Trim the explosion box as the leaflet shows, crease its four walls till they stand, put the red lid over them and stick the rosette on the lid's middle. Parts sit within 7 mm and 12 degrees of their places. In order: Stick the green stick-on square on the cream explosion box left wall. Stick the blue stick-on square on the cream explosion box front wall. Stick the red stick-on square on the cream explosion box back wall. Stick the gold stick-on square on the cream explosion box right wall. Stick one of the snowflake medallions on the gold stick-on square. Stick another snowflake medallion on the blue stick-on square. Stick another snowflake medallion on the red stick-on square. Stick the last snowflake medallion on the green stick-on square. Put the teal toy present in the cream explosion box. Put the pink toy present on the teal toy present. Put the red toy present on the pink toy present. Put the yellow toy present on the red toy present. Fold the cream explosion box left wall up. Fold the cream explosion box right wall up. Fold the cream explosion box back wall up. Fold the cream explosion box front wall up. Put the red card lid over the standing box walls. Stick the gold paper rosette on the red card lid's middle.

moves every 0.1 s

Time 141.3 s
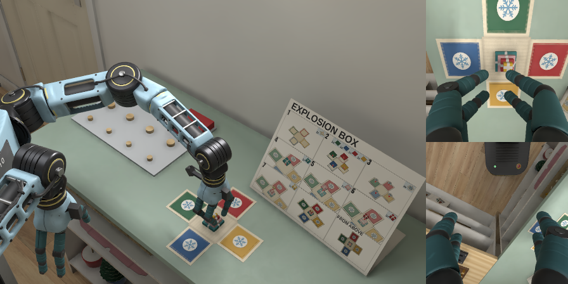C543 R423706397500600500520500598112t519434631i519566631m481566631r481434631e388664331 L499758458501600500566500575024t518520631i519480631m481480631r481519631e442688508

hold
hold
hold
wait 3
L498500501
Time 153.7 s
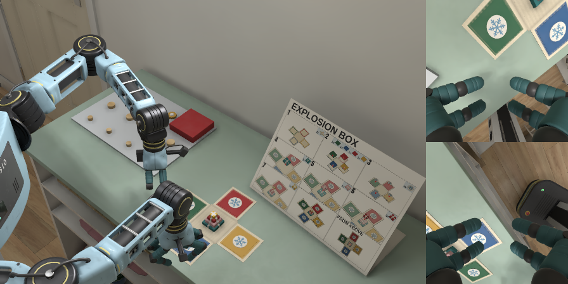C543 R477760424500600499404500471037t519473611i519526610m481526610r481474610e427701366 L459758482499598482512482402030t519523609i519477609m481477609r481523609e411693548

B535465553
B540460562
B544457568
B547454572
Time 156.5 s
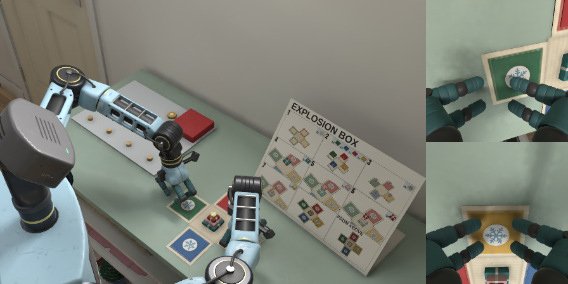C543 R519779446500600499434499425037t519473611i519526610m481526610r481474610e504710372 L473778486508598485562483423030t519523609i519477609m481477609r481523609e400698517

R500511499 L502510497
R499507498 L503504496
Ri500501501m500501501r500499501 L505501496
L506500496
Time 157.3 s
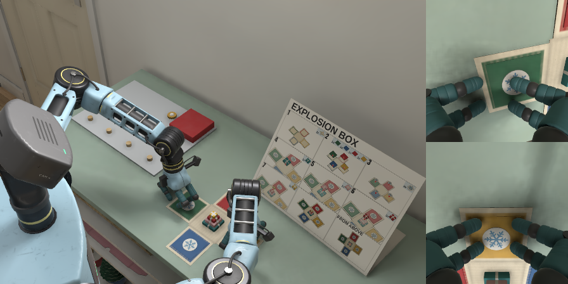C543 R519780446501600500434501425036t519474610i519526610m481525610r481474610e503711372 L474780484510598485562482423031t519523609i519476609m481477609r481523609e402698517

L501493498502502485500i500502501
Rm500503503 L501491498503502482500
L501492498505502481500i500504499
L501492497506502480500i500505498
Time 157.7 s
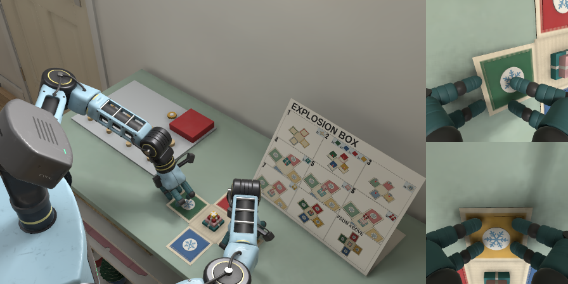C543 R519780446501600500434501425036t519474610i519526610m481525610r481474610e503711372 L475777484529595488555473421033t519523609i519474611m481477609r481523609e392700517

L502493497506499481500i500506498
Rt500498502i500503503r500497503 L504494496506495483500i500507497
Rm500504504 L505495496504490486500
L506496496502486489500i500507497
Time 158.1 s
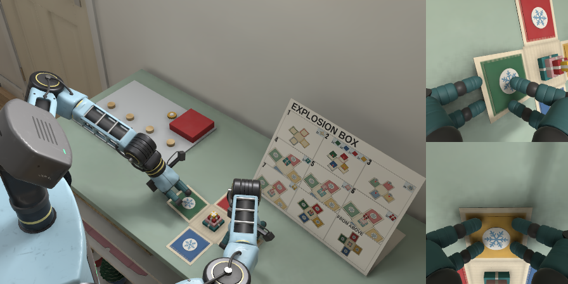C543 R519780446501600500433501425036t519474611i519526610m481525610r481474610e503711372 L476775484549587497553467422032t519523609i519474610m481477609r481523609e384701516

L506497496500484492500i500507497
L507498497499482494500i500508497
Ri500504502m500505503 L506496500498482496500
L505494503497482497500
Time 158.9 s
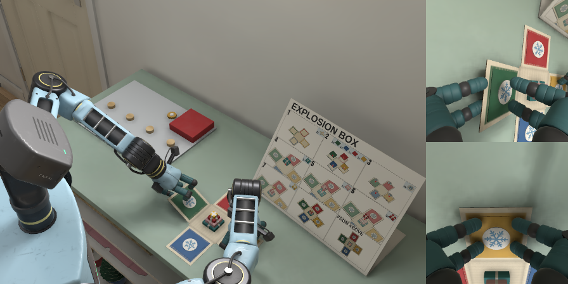C543 R519780446500600500434500425036t519474611i519526611m481525610r481474611e503711372 L479770485552585507575459448025t519523609i519482607m481477609r481523609e387701516

Ri500505502 L508486491486509510500e510490502
L509485487486514509500i500498501
Rt500497501 L512484484486517507500i500497502
Rm500507503r500495502 L514484482485517505500i500496503m500501499
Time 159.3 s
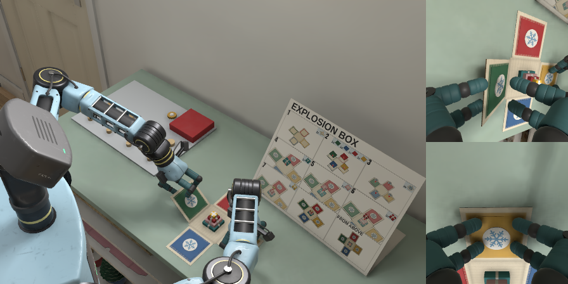C543 R519780446501600500434500425036t519474611i519526611m481526610r481474611e503710372 L481765481542590487573459445025t519523609i519482605m481476610r481523609e390698516

L517483480485514501500
L519485480485510497500i500495506
Ri500504503m500507504r500495503 L520488480487506494500i500494507
L521491480488503492500i500493508
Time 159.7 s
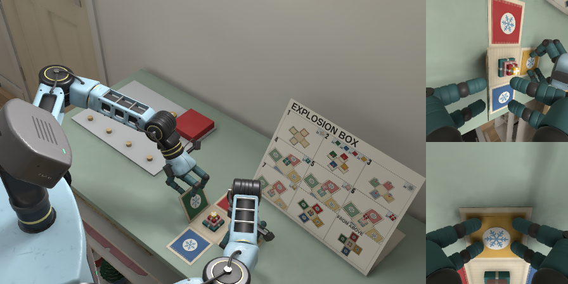C543 R519780446500600500434500425037t519474611i519526611m481526610r481474611e503710372 L487759474539586467564449443028t519523609i519479608m481477609r481523609e395697517

L520490482490501490500i500497502
L520491482490500489500i500500499
L520494482491500489500
L519498483492500491500
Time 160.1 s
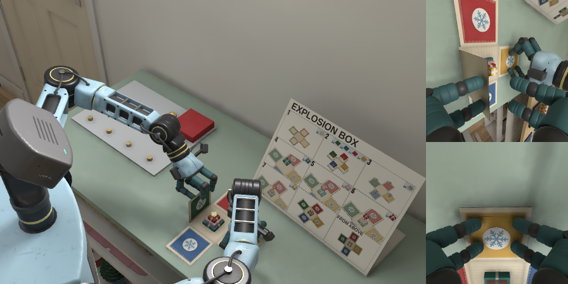C543 R519780446500600500434500425037t519474611i519526611m481526611r481474611e503710372 L494756468549576457557435450030t519523609i519476610m481477609r481523609e397698517

L518501484494500492500
L516503485495500493500e513501500
L514504487495500494500
L512505489496500495500
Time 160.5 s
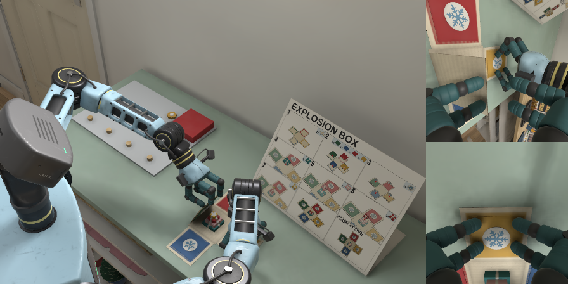C543 R519780446500600500434500425037t519474611i519526611m481526611r481474611e503710373 L500756463555569452551427454030t519523609i519477609m481477609r481523609e402699517

L510506491497500496500
L508505493498500497500
hold
L502501497499500499500
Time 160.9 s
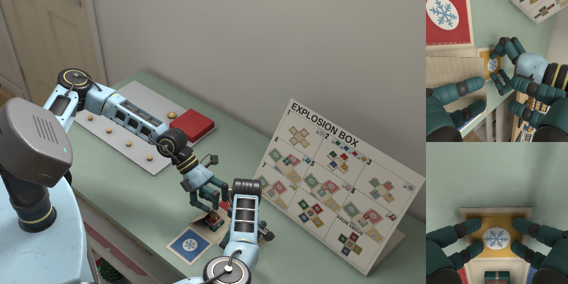C543 R519780446500600500434500425037t519474611i519526611m481526611r481474611e503710373 L503758460557565450548424457030t519523609i519477609m481477609r481523609e404700517

hold
hold
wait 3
Rt500498501i500504502 L501501500
hold
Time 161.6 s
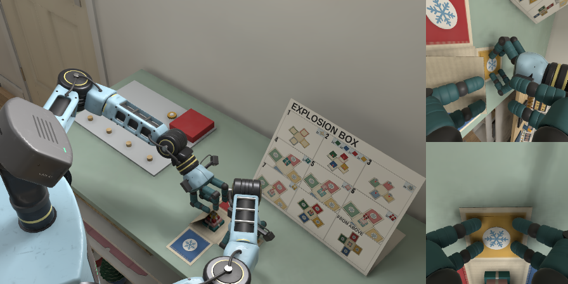C543 R519780446500600500434500425037t519474611i519526611m481526611r481474611e503710373 L503758460557564449548424457030t519523609i519477609m481477609r481523609e404700517

hold
hold
hold
hold
hold
hold
hold
hold
hold
hold
hold
hold
hold
hold
hold
hold
Rm500507504
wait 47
Rm500508504
hold
hold
hold
hold
hold
hold
hold
hold
Rt500499501
Rr500494503
hold
hold
L497497503501500502500
L492495506503500503500
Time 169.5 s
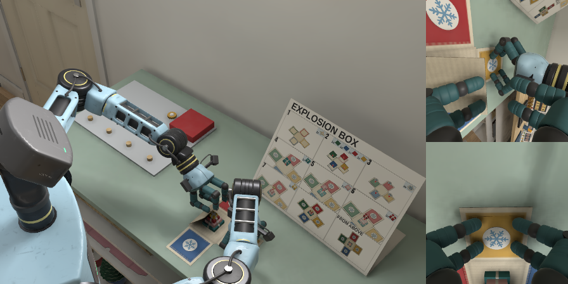C543 R519780446500600500434500425037t519474611i519526611m481526611r481474611e503710373 L502758461557565450549424457030t519523609i519477609m481477609r481523609e404700517

L487493511504500505500
L483493514506500506500
L481495517507500508500
L479498518508500510500
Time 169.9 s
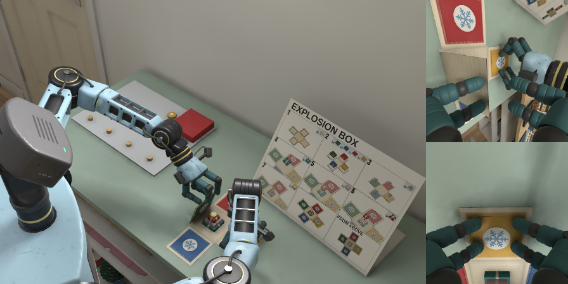C543 R519780446500600500434500425037t519474611i519526611m481526611r481474611e503710373 L496756466552573455554431452030t519523609i519477609m481477609r481523609e399698517

L478503519509500511500
L477506519510500512500
L479510518510500512500
R499506499t500493505i500510506m500514508r500488507 L481510517509500511500
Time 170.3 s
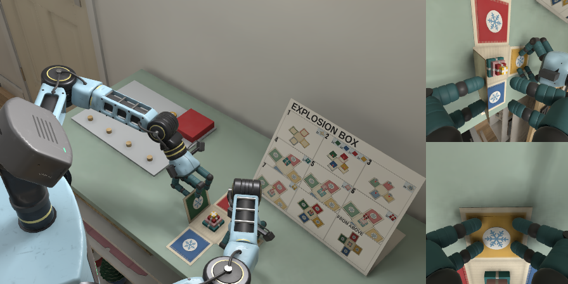C543 R519780446500600500434500425037t519474611i519527611m481526611r481473611e503710373 L488758473542583463562445445030t519523609i519477609m481477609r481523609e395697517

R499502499t500491506i500511507m500516509r500487508 L483502515507500509500
R499496499t500490506i500512507m500516509r500486508 L485492515506500507500t500502501i500498501m500497501r500503501
R499488498t500493504i500510505m500514506r500488506 L496487521506500507500
R500480498500499500500t500504496i500497497m500499498r500502498 L508487529507500508500
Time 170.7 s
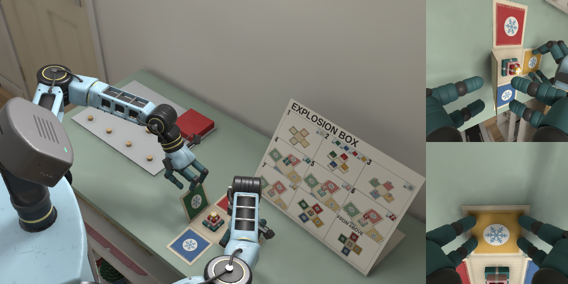C543 R519777446500600500434500425055t519465617i519536618m481538619r481463619e504709372 L485757480534589470567454441033t519524610i519475610m481475610r481525610e393697517

R500477498501494500500t500510492i500490492m500489492r500511492 L520486541510500511500t500501500m500499500r500501500e531486500
R500480496501488500500t500510493i500489492m500488491r500512491 L527485547512500514500e544482498
R499489495502482501500t500503497i500492494m500490493r500509493 L536487540514500516500e561480493
R500494495502478501500t500503498i500497497m500497497r500502497 L545492524515500517500e573480485
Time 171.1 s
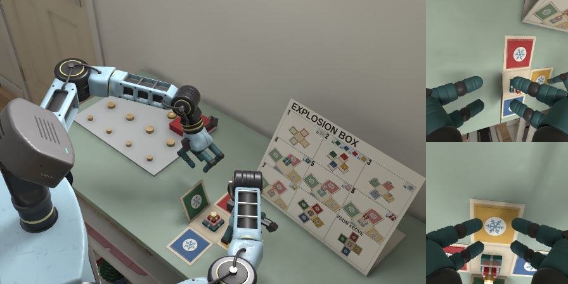C543 R519771445500600502445501416034t519475610i519525610m481525610r481475610e505706370 L494753495519597482572474436034t519525610i519475610m481475610r481525610e406692516

R501497495503477501500t500502499i500498498m500497498r500503498 L550500496515500515500e581483476
R501499495503477501500t500503498i500496498m500496498r500505498 L550508472514500513500
R501498494503477501500t500509495i500486492m500486492r500515492 L544520460511500510500
R500498494503476501500t500500501i500500501m500499500r500501500 L536531460509500508500
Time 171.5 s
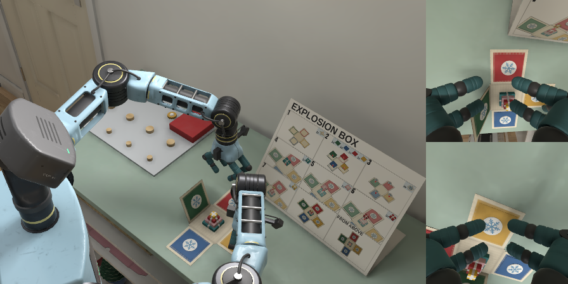C543 R519771444498600505471504404021t519481607i519517606m481518606r481483606e507706367 L511757488502600496575496434034t519525610i519475610m481475610r481525610e432687506

R500498495502476501500t500498502i500503502 L523537472
R500499496502477501500t500496502 L511535485
R499499496502477501500r500496502 L503524495
R499499496503477501500 L499512499
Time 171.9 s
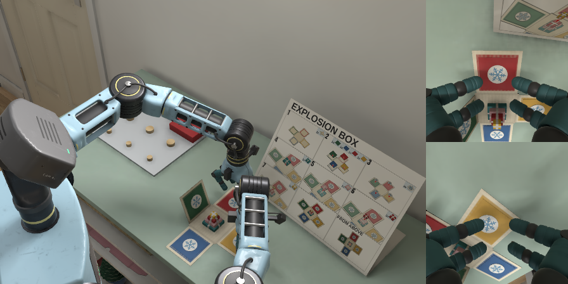C543 R519770443495600506499506400030t519477609i519523609m481522609r481478609e508706365 L515767483500600500575500434034t519525610i519475610m481475610r481525610e443692500

R500498495503476501500
R501498494503477501500
R501498495503477501500
R500499495503477501500
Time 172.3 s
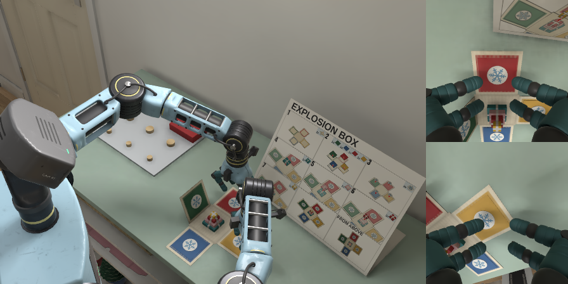C543 R520770442492599508527510404030t519477609i519523609m481523609r481477609e508707363 L515768483500600500575500434034t519525610i519475610m481475610r481525610e442692500

R500499495503476501500
R500499495503476501500
R500499495503477500500
R500499495503477500500
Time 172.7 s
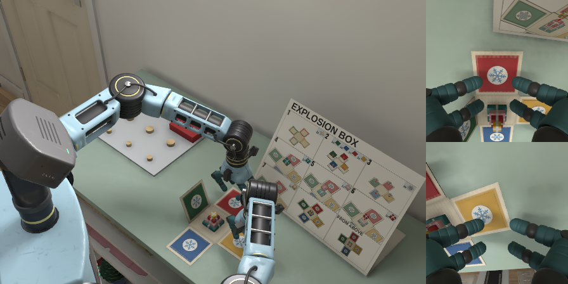C543 R520770440489599509553513416030t519477609i519523609m481523609r481477609e509707361 L515768483500600500575500434034t519525610i519475610m481475610r481525610e442692500

R500498496502477501500
R501498496502477501500
R501498496502477501500
R500499496503478501500
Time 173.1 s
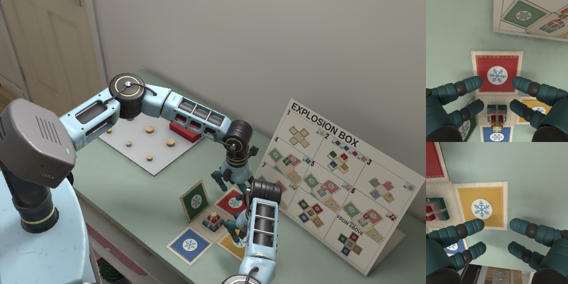C543 R520769439486599508574516434030t519477609i519523609m481523609r481477609e509707361 L515768483500600500575500434034t519525610i519475610m481475610r481525610e442692500

R500499496502481501500
R500499496502486501500
R500499497501491500500
hold
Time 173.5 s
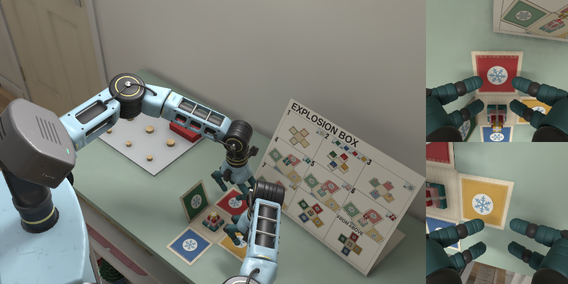C543 R521769438484598507583518448030t519477609i519523609m481523609r481477609e509708361 L515768483500600500575500434034t519525610i519475610m481475610r481525610e442692500

R499499499
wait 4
L499499499
hold
hold
R499508500 L498511499
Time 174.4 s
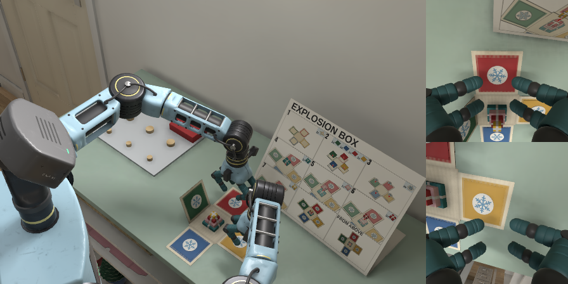C543 R520769438484598507584518448030t519477609i519523609m481523609r481477609e509708361 L515768483500600500575500434034t519525610i519475610m481475610r481525610e442692500

R500517500 L498522499501500500500
R500525500 L498529499
R499526500 L499528500
R499522500 L499524499
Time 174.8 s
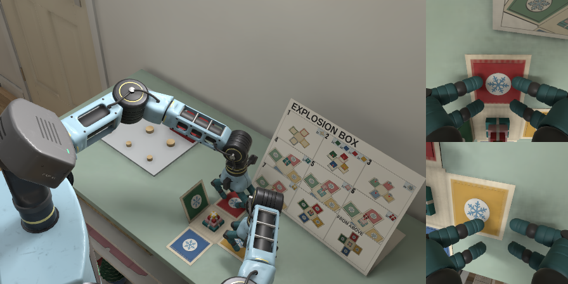C543 R521777439483598507584518448030t519477609i519523609m481523609r481477609e508711362 L515777483500600500575500434034t519525610i519475610m481475610r481525610e444696499

R498516500 L499519499
R497509501 L499512499
R496504502
R495502503
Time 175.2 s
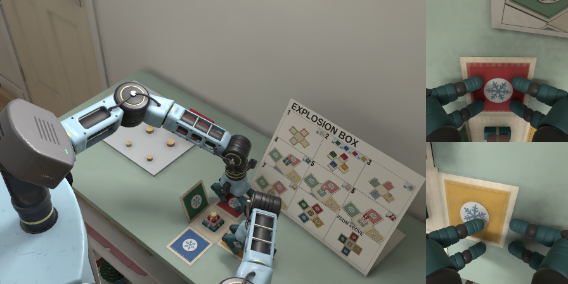C543 R520780439484598507584517448029t519477609i519523608m481523609r481477609e507713363 L515780483500600500575500434034t519525609i519475609m481475609r481525609e444698499

R495501504
R496501503
R497501502501500500500m500501500 Lm500499501r500501501
R498498501505499500500 Lt500501501
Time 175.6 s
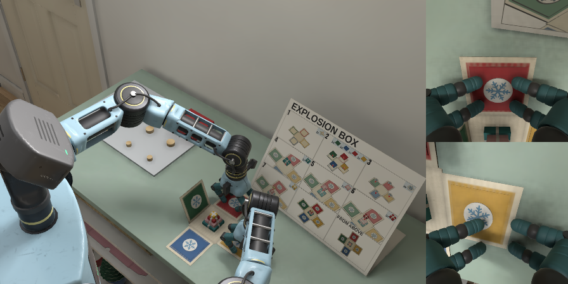C543 R519780440484598508583517448031t519477609i519524608m481523609r481477609e507713363 L515780483500600500575500434034t519525609i519475609m481475609r481525609e444699499

R498495500510498501500
R498493500515498501500i500498501 Li500499501
R498492500518498500500
R498492500520498499500 Lr500502502
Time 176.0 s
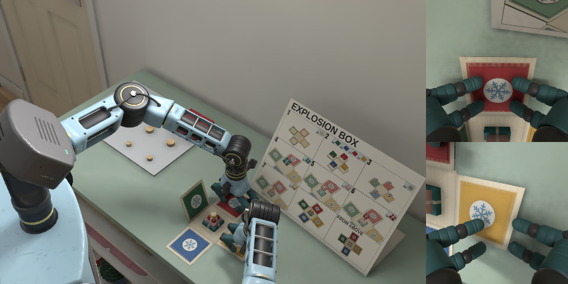C543 R519778440485596525585526453033t519477609i519526611m481523609r481477609e509714355 L515780483500600500575500434034t519525609i519475609m481475609r481525609e444699499

R497493501520498497500i500495499 Lm500499502
R497493502520501496500 Lt500502501m500498502
R496494503518505497500i500494498
R496494504515510498500i500493497
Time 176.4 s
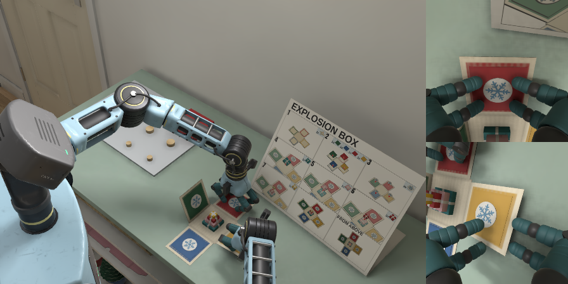C543 R518775441490588546585532457033t519477609i519526611m481523609r481477609e510717343 L515780483500600500575500433034t519525610i519475610m481475609r481525609e444699499

R496496505512514500500i500493497
R497497506508516501500i500493497
R497498506505518502500 Lr500503502
R501497506503518503500
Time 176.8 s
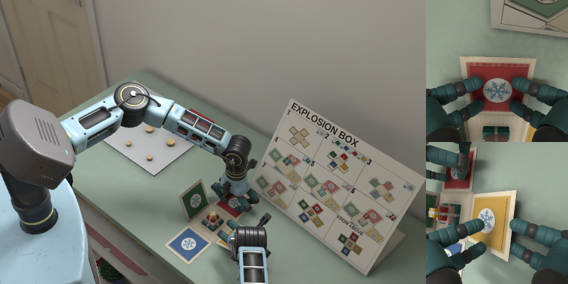C543 R518774443499583555575537445030t519477609i519523609m481523609r481477609e510718337 L515780483500600500575500433034t519525610i519475610m481475610r481525609e444699499

R504494506502518504500
R503492505499515506500i500496499
R502490504495511509500
R498489504491505510500i500499500
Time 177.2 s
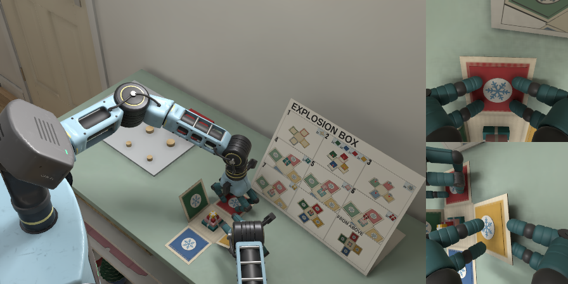C543 R519771445502584554561541433026t519477609i519519608m481524609r481477609e510718339 L515780483500600500575500433034t519525610i519475610m481475610r481525609e444699499

R494488504488498512500 Lr500504502
R490486505488491512500i500503501
R487484507489486512500i500504501m500499500
R484483509491483513500i500504502
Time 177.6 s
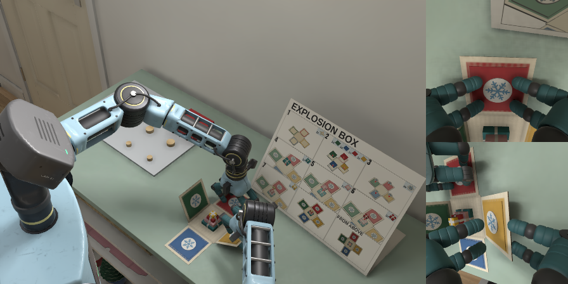C543 R516766446485590541562541433028t519477609i519521607m481525610r481477609e511715347 L515780483500600500575500433034t519525610i519475610m481475610r481525609e444699499

R481483511494483514500i500504502m500498499
R478483513497487514500i500504503 Lm500498502
R478483515501492514500
R479484515504496513500i500500501
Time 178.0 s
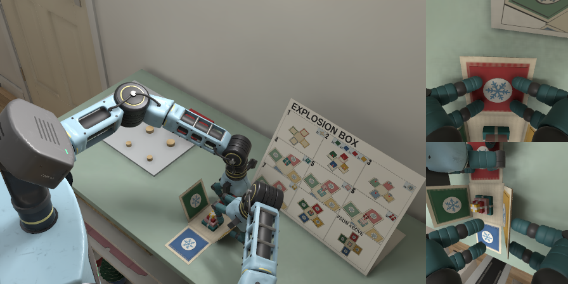C543 R508760451464587535564550441031t519477609i519525610m481523609r481477609e509713357 L515780483500600500575500433034t519525610i519475610m481475610r481525610e444699499

R480486516507498512500i500499500
R480489516509499511500
R480492517509500510500i500499499
R480495517509500510500
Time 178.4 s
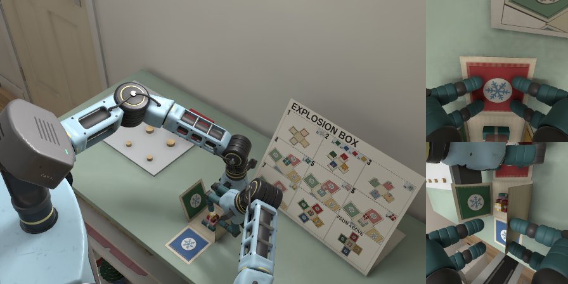C543 R501757457453578542557563448031t519477609i519524610m481523609r481477609e508716359 L515780483500600500575500433034t519525610i519475610m481475610r481525610e444699499

R481498517508500509500
R482501515507500508500 Li500499501
R484503514506501506500 Lr500504503
R486504512505501505500
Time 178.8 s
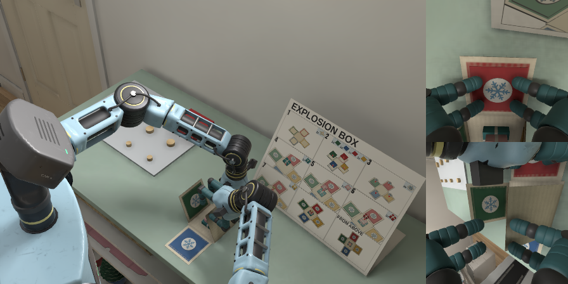C543 R495757463447569548551572453030t519477609i519523609m481523609r481477609e506720361 L515780483500600500575500433034t519525610i519475610m481475610r481525610e444699499

R488505510504500504500
R490505508503500504500
R492505506503500503500
hold
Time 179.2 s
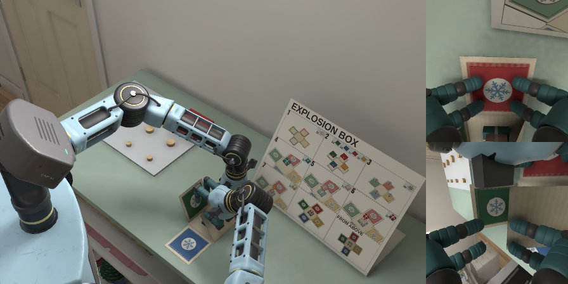C543 R492758466444565551548576456030t519477609i519523609m481523609r481477609e504723363 L515780483500600500575500433034t519526610i519475610m481475610r481525610e444699499

Lt500501501
R499500500
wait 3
R500500500 Lr500504502
hold
hold
R500500500 Lm500497502
hold
Li500498500
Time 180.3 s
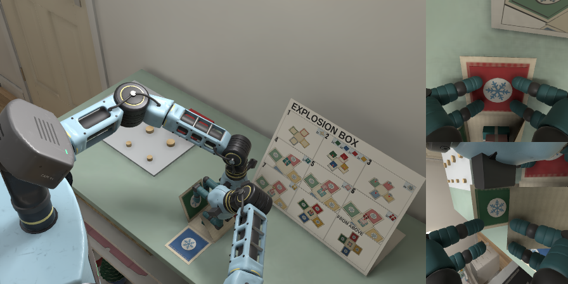C543 R491758466444565551548576456030t519477609i519523609m481523609r481477609e504723363 L515780483500600500575500434035t519526610i519475610m481475610r481525610e444699499

Lt500501500
hold
hold
hold
hold
hold
hold
hold
hold
hold
hold
hold
hold
hold
hold
hold
hold
hold
hold
hold
hold
hold
hold
hold
Lm500496502
hold
hold
hold
hold
Lm500496503
Li500498501
hold
hold
hold
hold
hold
hold
hold
hold
hold
hold
hold
Lt501500500
hold
hold
Li500499500
hold
Lt499501501
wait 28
R503498497499500499500
R506496494497500497500
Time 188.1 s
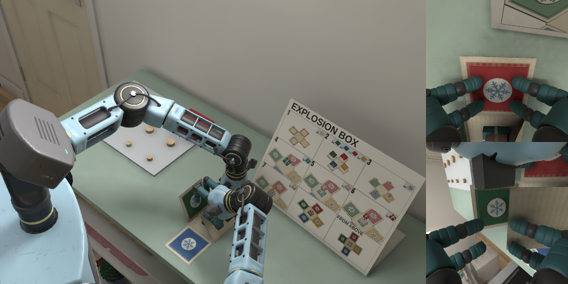C543 R492758466444565551548576456030t519477609i519523609m481523609r481477609e504723363 L515780483500600500575500434035t519525610i519475610m481475610r481525610e444699499

R509495492494500493500
R511496490490500489500
R513497488487500485500
R514498487485500484500t500505500i500495500m500495500r500505500
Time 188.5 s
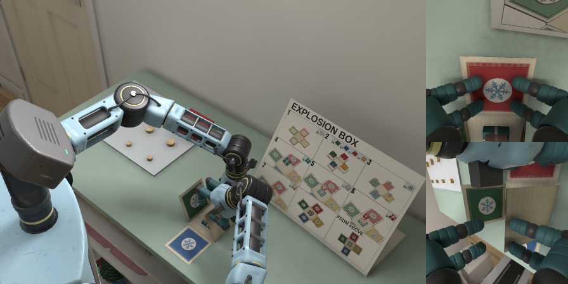C543 R496757462454578543557563448030t519477609i519523609m481523609r481477609e506718363 L515780483500600500575500434035t519525610i519475610m481475610r481525610e444699499

R513501488486500485500
R511504490488500486500t500505500i500495500m500495500r500505500
R510508490488500486500t500505500i500495500m500495500r500505500 Lt499500500
R511509490486500484500t500505500i500495500m500495500r500505500
